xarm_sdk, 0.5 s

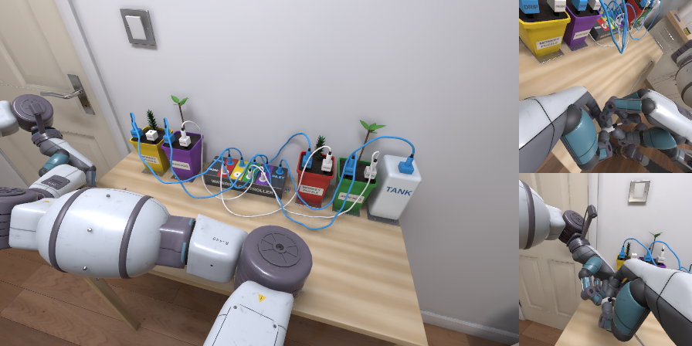R 654 290 115, 22 50 -84, 97 -4 23, 0, tips 24 45 133, 27 73 135, 9 55 83. L 650 300 108, -86 -28 -43, -51 59 63, 0, tips 23 -43 133, 27 -70 136, 9 -56 79. Base. Camera 357 -289 578, 74 18 -65, 25 -97 2
right.set_servo_cartesian([653.6, 290.3, 115.2, 164.9, -29.6, 95.1])
right.set_gripper_position(0)
right.move_thumb(24.0, 45.3, 132.5)
right.move_index(26.8, 72.9, 134.7)
right.move_middle(8.9, 54.9, 82.7)
left.set_servo_cartesian([650.2, 299.5, 108.1, 124.5, -40.1, -96.1])
left.set_gripper_position(0)
left.move_thumb(22.7, -42.7, 132.7)
left.move_index(27.2, -69.9, 135.6)
left.move_middle(8.7, -55.8, 79.1)
base.move(0.0, 0.0, 0.0)

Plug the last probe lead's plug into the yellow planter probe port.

right.set_servo_cartesian([654.2, 291.1, 114.6, 164.9, -29.5, 95.2])
right.set_gripper_position(4)
right.move_thumb(27.4, 66.9, 120.8)
right.move_index(31.7, 52.0, 122.2)
right.move_middle(8.9, 54.9, 78.7)
left.set_servo_cartesian([654.6, 309.8, 99.4, 124.5, -40.0, -96.2])
left.set_gripper_position(54)
left.move_thumb(23.7, -35.2, 132.6)
left.move_index(27.0, -78.2, 134.5)
left.move_middle(8.7, -54.8, 81.1)
base.move(0.0, -0.1, 0.0)
